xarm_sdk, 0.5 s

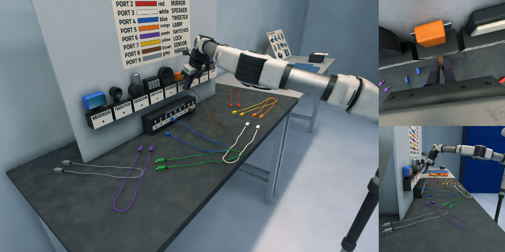R 898 -394 164, 41 -16 -90, -37 -93 0, 12. Base. Camera 573 600 497, 27 -84 -47, -96 -29 -4
arm.set_servo_cartesian([897.6, -393.5, 163.9, -179.8, -26.3, -21.7])
arm.set_gripper_position(92)
base.move(0.0, 0.0, 0.0)

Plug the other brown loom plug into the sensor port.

arm.set_servo_cartesian([895.6, -393.2, 163.7, -180.1, -27.9, -21.7])
arm.set_gripper_position(0)
base.move(0.6, -0.3, 0.0)
